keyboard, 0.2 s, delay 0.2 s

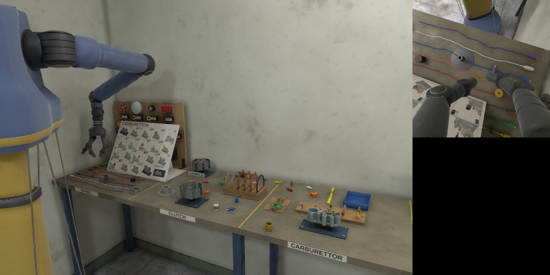R -700 489 1805, -1 96 -28, -96 7 27, 70, tips 0 -20 177, 15 18 178, -15 126 155. Base. Camera 632, -1 22 97, 100 4 0

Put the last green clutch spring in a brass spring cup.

> a6 f6 w23 x1
